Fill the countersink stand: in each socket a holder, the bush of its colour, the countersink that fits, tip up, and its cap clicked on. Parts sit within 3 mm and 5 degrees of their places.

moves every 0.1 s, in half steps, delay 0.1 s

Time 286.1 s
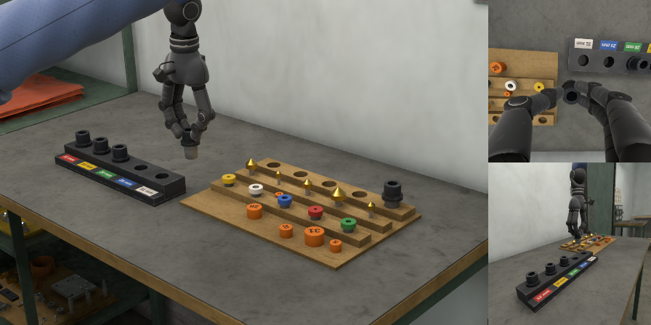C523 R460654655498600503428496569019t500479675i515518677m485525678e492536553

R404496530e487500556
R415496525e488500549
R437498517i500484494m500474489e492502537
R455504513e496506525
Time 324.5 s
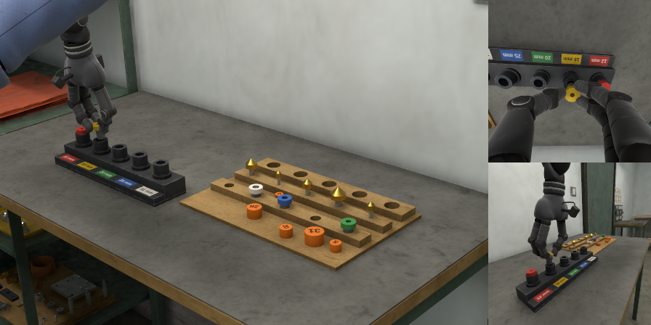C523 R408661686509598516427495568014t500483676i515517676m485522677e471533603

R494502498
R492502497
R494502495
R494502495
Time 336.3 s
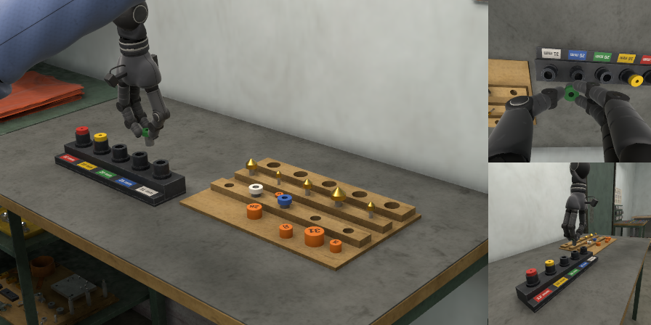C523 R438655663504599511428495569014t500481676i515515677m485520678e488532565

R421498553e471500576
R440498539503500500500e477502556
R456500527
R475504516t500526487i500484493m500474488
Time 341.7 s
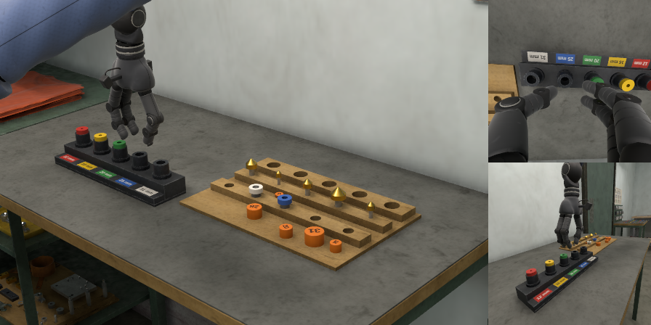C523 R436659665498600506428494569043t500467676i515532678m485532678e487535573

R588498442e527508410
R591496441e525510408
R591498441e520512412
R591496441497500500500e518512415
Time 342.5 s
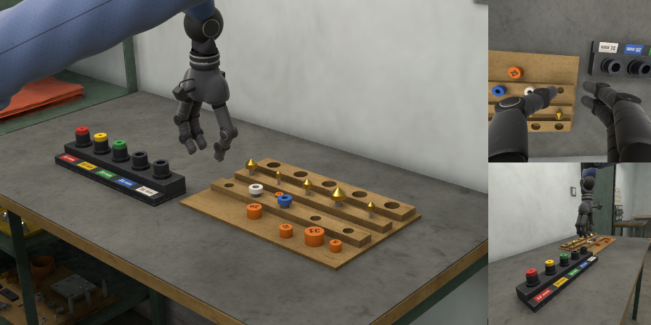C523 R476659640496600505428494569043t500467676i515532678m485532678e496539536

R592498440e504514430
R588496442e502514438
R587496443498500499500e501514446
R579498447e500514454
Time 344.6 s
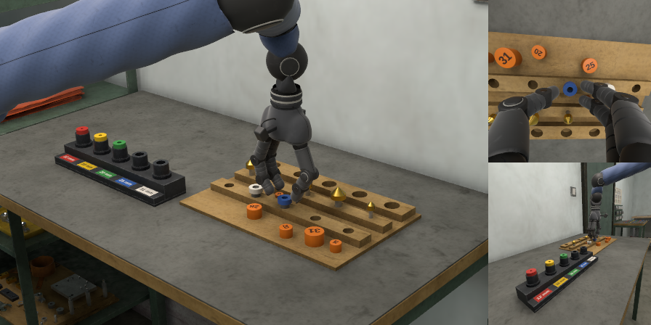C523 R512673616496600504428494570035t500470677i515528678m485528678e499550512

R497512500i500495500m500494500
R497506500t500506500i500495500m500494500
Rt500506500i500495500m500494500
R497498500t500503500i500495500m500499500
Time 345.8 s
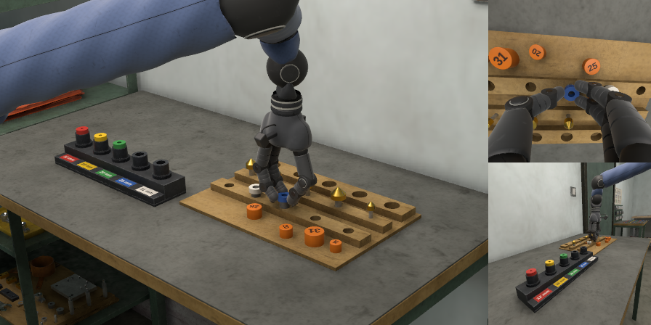C523 R512675616496600504428494570016t500480676i515518677m485520678e499552512

R476430512t500521491i500486495m500480493e489468504
R460422522t500524489i500484493m500478491e488464506
R442432533501500498500t500527487i500481492m500476490e491470515
R427446542501500498500t500528487i500480492m500475490e492472527
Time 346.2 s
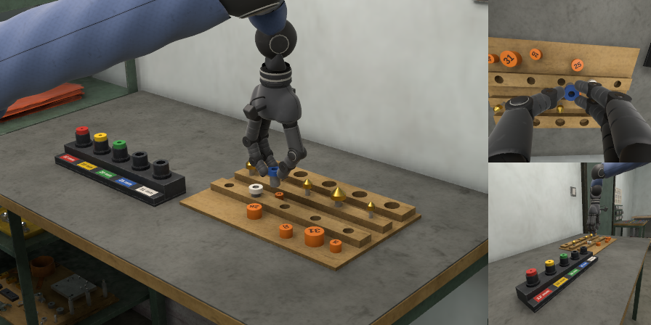C523 R506660620497600505428494570016t500481676i515517677m485520678e497545512

R410468552502498497500e495478539
R403484554i500482492m500475489e499486547
R399494556504500498500e501492554
R400496557504500498500e500492558
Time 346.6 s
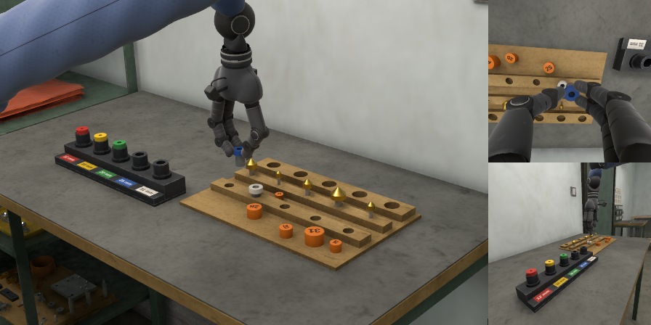C523 R488655630499600506428495569014t500481676i515516677m485520678e495539520

R400496557504500498500e498492564
R400498557504500498500e497492566
R399498556e495492572
R399498556503500500500e491492577
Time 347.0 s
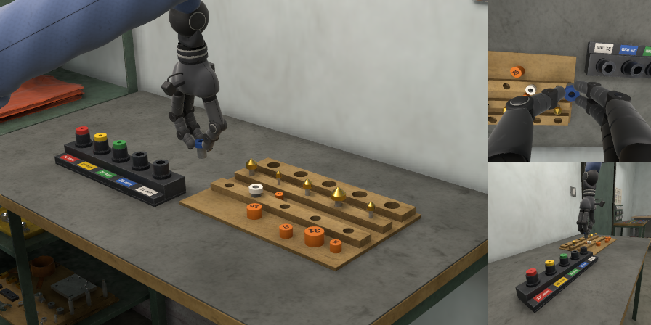C523 R468655643502600509428495569014t500481676i515516677m485520678e494535534

R402498556504500498500e487492579
R402496556504498498500e485492582
R407496552504498498500e482492579
R416496547504500498500e482494572
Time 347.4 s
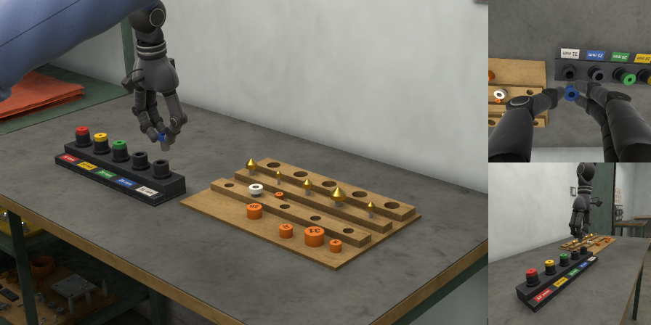C523 R447655655504599511427495569014t500481676i515516677m485520678e491532553

R435500536e486498555
R451500528
R471506515
R485508506i500483493m500474488
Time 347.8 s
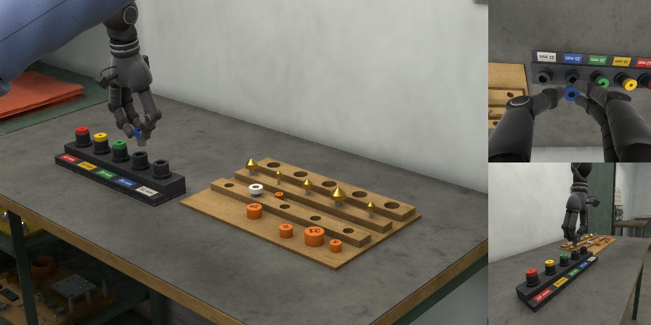C523 R435655662505599512428495569014t500481676i515516677m485520678e486530567

R493510502
R496510502
R497506500
R497502500
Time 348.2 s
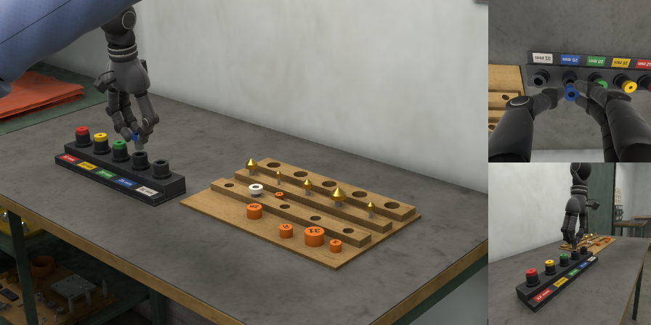C523 R434658662504599512428495569014t500481676i515516677m485520678e487532569

R497500500501500498500
hold
hold
hold
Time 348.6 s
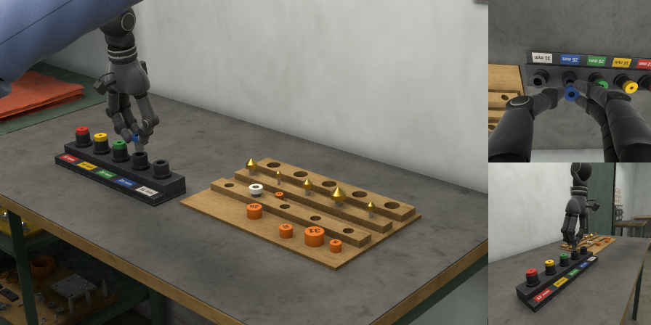C523 R434658662505599513428495569014t500481676i515516677m485520678e487532570

hold
R497504500
R499510502
R499510502
R497506500
R494504498
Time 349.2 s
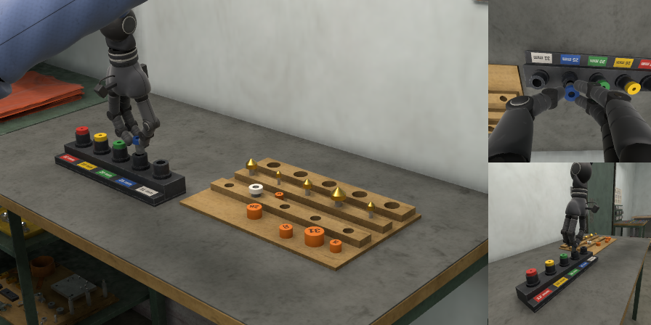C523 R434660663505599512428495569014t500481676i515516677m485520678e487534570

R494502495
R494502495
R494502495
R497502500499500502500
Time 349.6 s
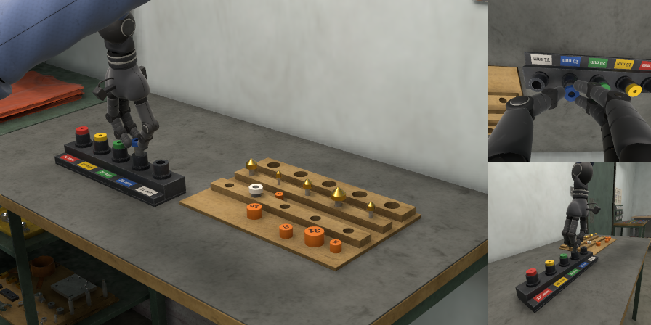C523 R434661662505599513428495569014t500481676i515516677m485520678e488534570

R499502504496500505500
hold
R497500500
hold
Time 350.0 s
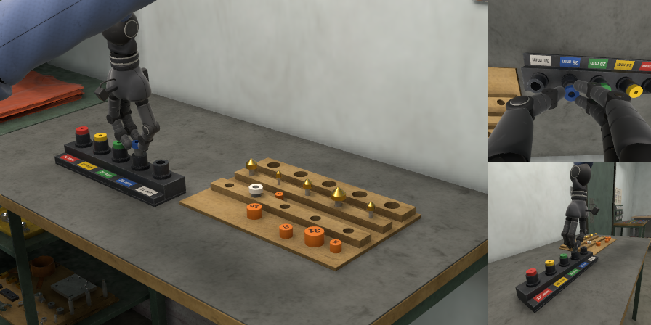C523 R434662662503599511428494569014t500481676i515516677m485520678e488536571

hold
R499500502498500503500
R502504504495500504500e502506504
R502510504495500504500e502508507
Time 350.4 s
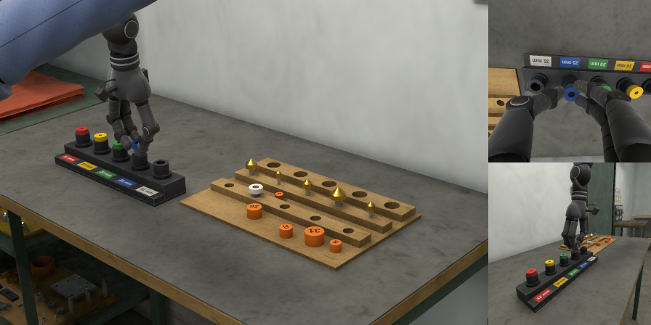C523 R434663662502599510428494569014t500481676i515516677m485520678e488536571

R499512504e504512505
R497512500499500502500e506514502
R497508500
hold
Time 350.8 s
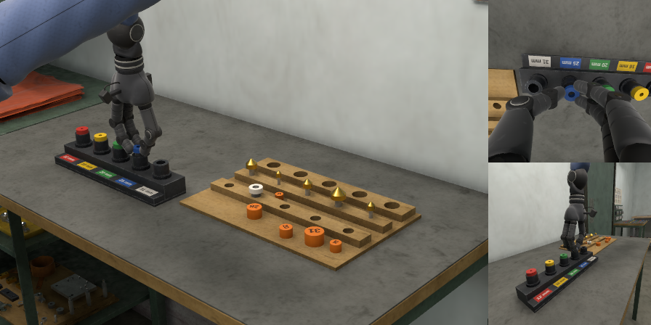C523 R434666662500600508428495569014t500481676i515516677m485520678e488538572

R497500500
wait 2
R497500500t500520491i500487495m500479492
Rt500507498i500496499m500493498
Rt500499500i500501500m500501500
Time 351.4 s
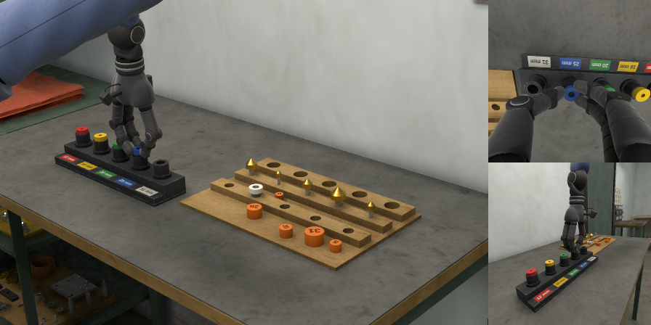C523 R434666662500600508428494569014t500481676i515516676m485520678e489538572

R497498500t500498500i500502500m500502500
R497494500t500498499i500504500m500503499
R497486500t500497499i500505500m500503499
R497472500t500488500i500514501m500511500
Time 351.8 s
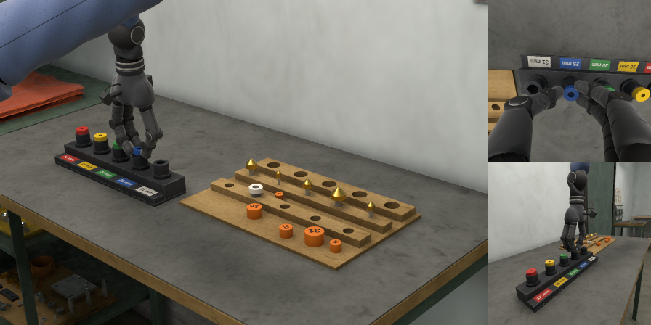C523 R434666662500600508428494569020t500478676i515518677m485523678e489538572

R498464499m500510500
R506468495m500507500
R516478489t500497500m500502500
R533488483e509498462
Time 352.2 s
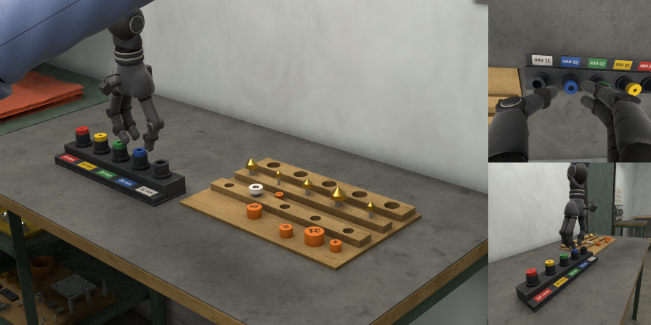C523 R435660662500600508428494569042t500467676i515531677m485532678e488535570

R554494473499500502500e515502448
R571498464e521510433
R584498456497500500500e523514424
R593498451497500500500e521516420
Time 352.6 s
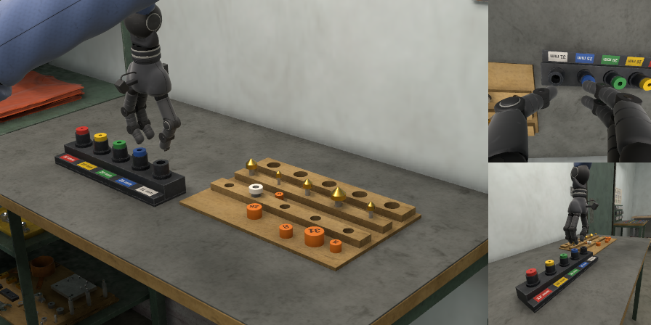C523 R446659657499600508428494569043t500466676i515532678m485533678e491535559

R596496450e519514416
R596496450497500500500e516514424
R596498450e512514429
R595498452497500500500e508512433
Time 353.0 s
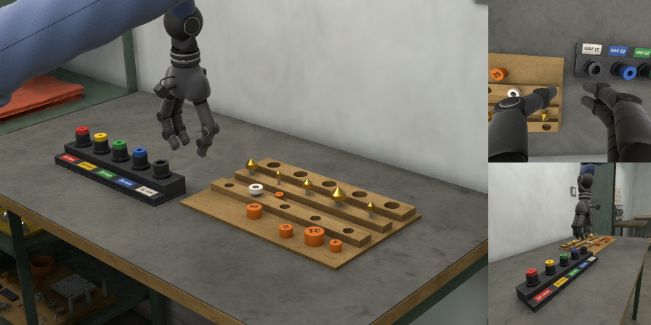C523 R467659646498600506428494569043t500466676i515532678m485533678e495537542

R595498452e506512439
R587498456498502499500e505512448
R577498459497502500500
R560504468
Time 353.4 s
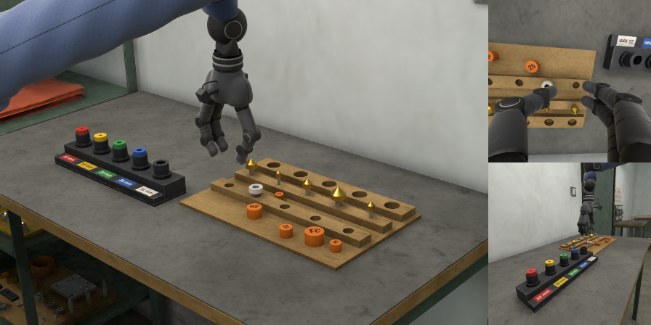C523 R487659636496600505428494569043t500466676i515532678m485533678e496540528

R544514479
R524528488
R509536495
R498538499e507518510
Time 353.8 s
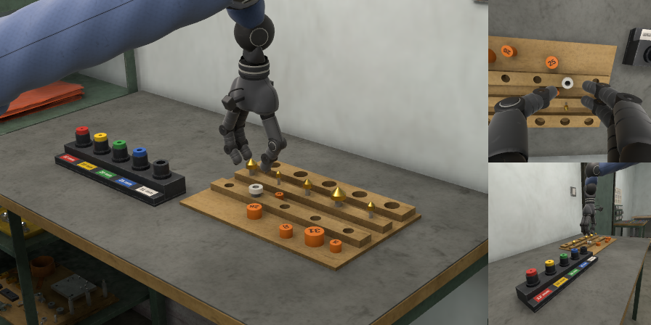C523 R497663630496600504428494570043t500466676i515532678m485533678e497543523

R497532500
R497518500
R497508500
R496502499
